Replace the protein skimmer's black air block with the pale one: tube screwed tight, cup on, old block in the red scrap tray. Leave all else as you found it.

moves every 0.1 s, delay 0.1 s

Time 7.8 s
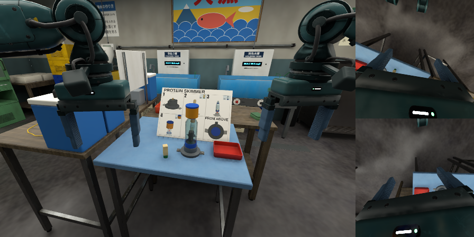C523 R565543325501600500400501494110e608491263 L466542317500600499400500493110e404500277 E497523

hold
R502500500500501500500
R507500500501503500500
R516499500501507500500
R527499498502512499500
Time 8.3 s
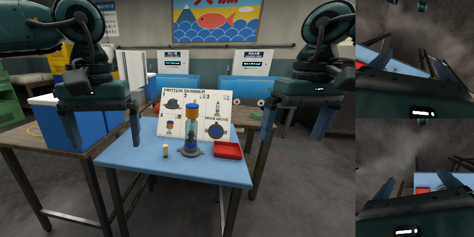C523 R567543325501600501400501497110e609491263 L466542317500600499400500493110e404500276 E497523

R538501497503518499500
R546504495503522500500
R552508492503526501500
R555513488502528501500
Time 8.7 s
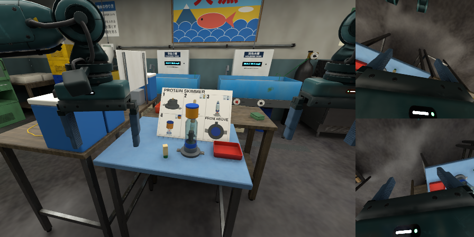C523 R586545323501600505404500529110e619497253 L466542317500600499400500493110e404500276 E497523

R555520485501530502500
R551528484500531503500
R544536485499530504500
R536543486498529504500e523548485
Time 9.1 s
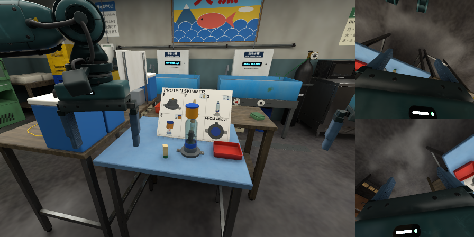C523 R605553318499600505422496563110e627508245 L466542317500600499400500493110e404500277 E497523

R524548489496527505500e520553492
R511551494495525504500e515553501
R499552500495522503500e510552510
R489548505495517502500e507550516
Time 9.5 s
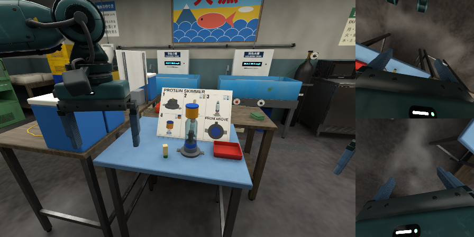C523 R614573314494600502451496587110e636529241 L466542317500600499400500493110e404500277 E497523

R479543510496514501500e501548521
R473537513497511500500e497543528
R469531515498509498500e494536529
R468522517499506497500e491526532
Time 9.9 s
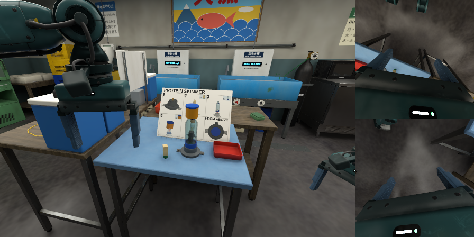C523 R605591318493600498469500595110e637549250 L466543317500600499400500493110e404500277 E497523

R468516516500504497500e490520530
R471512514501503497500e490515526
R475508512502503497500e491512521
R481505509502502497500e493507516
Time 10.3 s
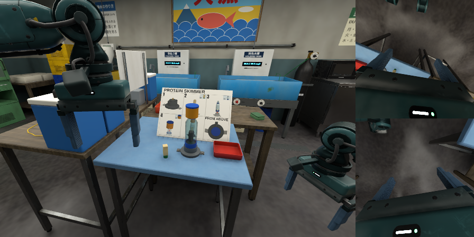C523 R591598325498600499476501597110e631559264 L466542317500600499400500493110e404500277 E497523

R487503506e495504511
R493501503501500499500e497502506
Re499500502
hold
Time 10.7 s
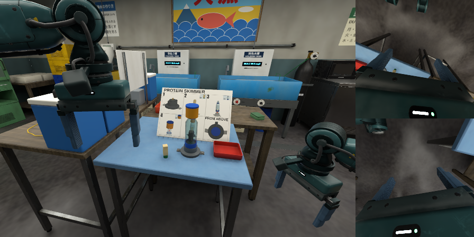C523 R587598326500600500476500597110e630561267 L466542317500600499400500493110e404500277 E497523

R500500500500500500500
hold
B501500500
B507498497
B518495494
B530492490
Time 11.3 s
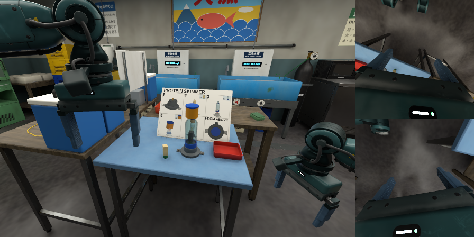C523 R587598327500600500476500597110e630561268 L466542317500600500400500493110e404500277 E497523

B541490486
B550488482
B557485480
B562483479
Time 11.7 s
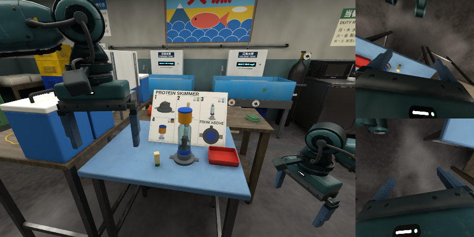C523 R587598327500600500476500597110e630561268 L466542317500600500400500493110e404500277 E497523

B565483478
B566483477
B565483477
B561483478
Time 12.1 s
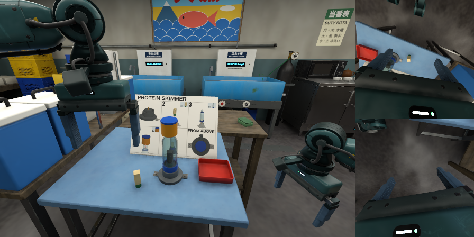C523 R587598326500600500476500597110e630560268 L466542317500600499400500493110e404500277 E497523

B557485480
B550487483
B540490486
B531492489
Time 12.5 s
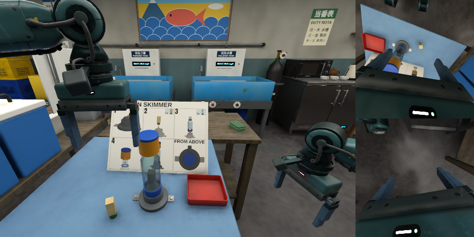C523 R587598326500600500476500597110e630560267 L466542317500600499400500493110e404500276 E497523

B519495493
B508498497
hold
hold
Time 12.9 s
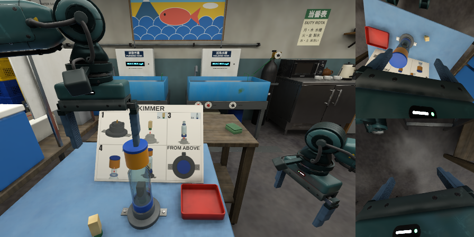C523 R587598326500600500476500597110e630560267 L466542317500600499400500493110e404500276 E497523

hold
hold
E501502
E511519
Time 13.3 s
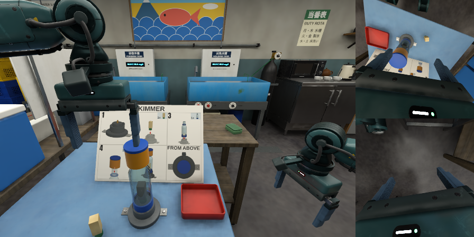C523 R587598326500600500476500597110e630560267 L466542317500600499400500494110e404500277 E497523

E529548
E548579
E559597
E557593
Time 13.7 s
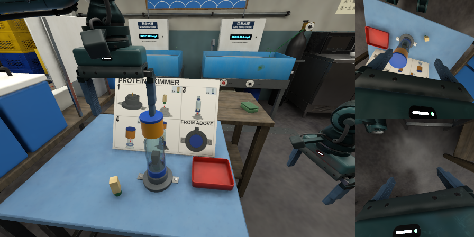C535 R599594317500600500489500599110e634556253 L477538322500600499400500506110e411496290 E504535

E541568
hold
hold
hold
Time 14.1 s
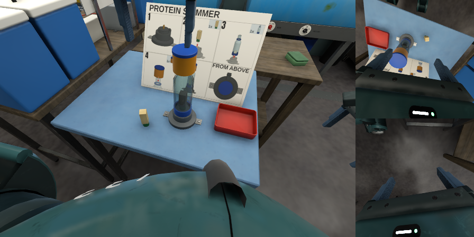C551 R612589302500600500506500600110e636551233 L493533329500600499403500523110e422491308 E514551

hold
hold
hold
L506497505500500500478
L514493510
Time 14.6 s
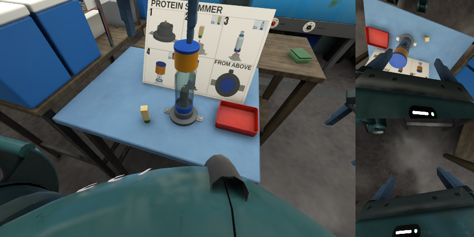C551 R613588302500600500507500600110e636551233 L495532330500600499403500523107e424490309 E514551

L523487517
L528486522
L524496518
L516509512
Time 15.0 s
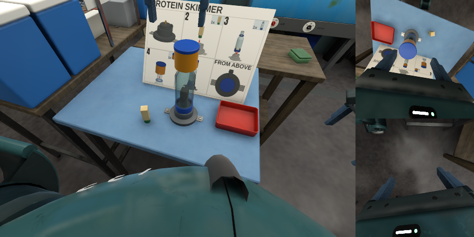C551 R612588302500600500507500600110e636551233 L503528336500600499403500524088e433489311 E514551

L506517505
L502519502
L500512500e497501500
L500505500
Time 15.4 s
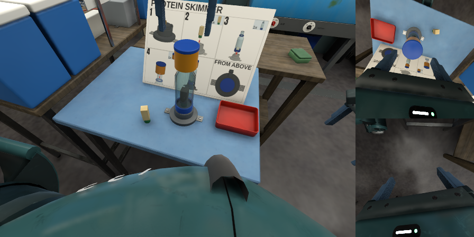C551 R612588302500600500507500600110e636551233 L506534339500600499403500524088e437491314 E514551

hold
hold
L503507497
L505516494
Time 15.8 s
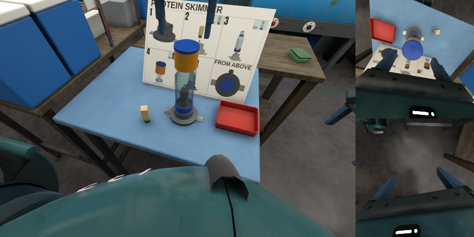C551 R613588302500600500507500600110e636551233 L506535338500600499403500523088e437491313 E514551

L504526495
L502532498
L500531500
L500524500
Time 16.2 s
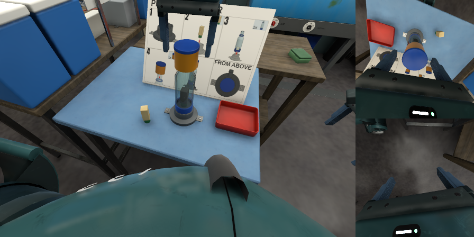C551 R613588302500600500507500600110e636551233 L508546337500600499403500524088e436494316 E514551

L500513500
hold
hold
L500499500500500500460
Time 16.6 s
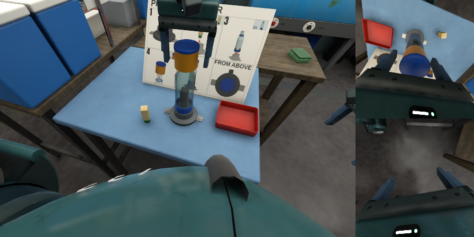C551 R613588302500600500507500600110e636551233 L508551337500600499403500523088e436497317 E514551

L500499500500500500460
L500499500500500500462
L500500500
hold
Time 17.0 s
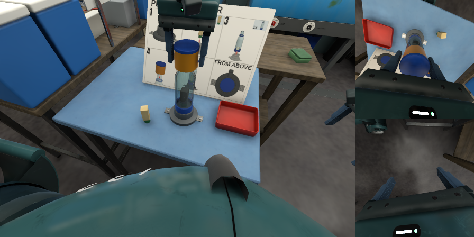C551 R613588302500600500507500600110e636551233 L508551337500600499403500523062e436497317 E514551

hold
hold
hold
R494496502500506500460 L500491500e501494496
R485491505500513500460 L500480500e502490494
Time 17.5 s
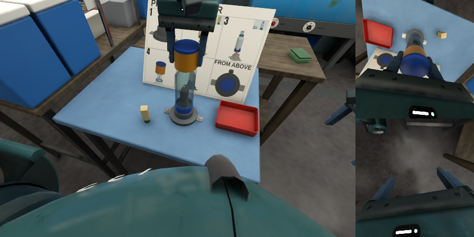C551 R612588302500600500507500600110e636551233 L508550337500600499403500523058e436497317 E514551

R472484509500523500460e497496523 L500464500e503486492
R462478513500533500460e496486532 L497457502e503486491
R455473516500540500468e494478539 L487465508
R452472516500542500500e492474540 L475481515
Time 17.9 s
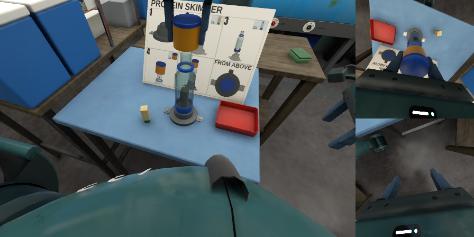C551 R600581306500600500544500590074e635549242 L507536337500600499403500524058e437491314 E514551

R451472516500543500500e489467540 L463495523
R452472515500542501500 L456505527
R451471516500543501500e481458537 L457520527
R451472516500543501500e477455535 L463534523
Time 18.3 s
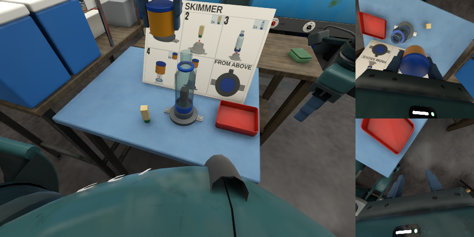C551 R579569313500600500587500549056e630537259 L491534347500600499403501524058e428493313 E514551

R452472516501544500500e473456532 L471545517
R451473516500543500500e468465533 L477551514
R452472516500543501500e464467531 L480552513
R452472516500543501500e462473529 L480552512
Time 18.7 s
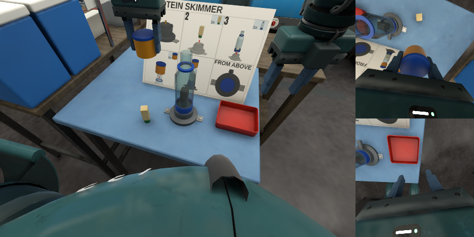C551 R559558320501600500599499489056e618520273 L480554354500600499403500523058e418503314 E514551

R452472516501543500500 L480552512
R451472515500542500500 L481552512
R451473515500543501500 L481552511
R452473516501543501500 L483549510e493519502
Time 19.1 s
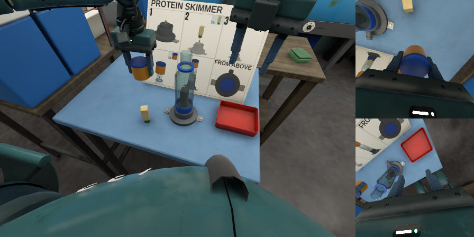C551 R537544327500600499569499428056e596506286 L471578360500600499403500523058e411515316 E514551

R451472516501543500500 L489540507e498513503
R451473515500542500500 L495527503
R454475514500540500500e445477502 L499514501
R459479513500536500500e447479497
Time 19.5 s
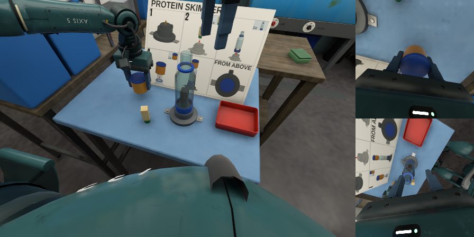C551 R517533334501600499515499401056e573496290 L468592362500600499403500523058e410520317 E514551

R470491510501526500500
R482505506501516501500
R493516503500508501500
R498520501
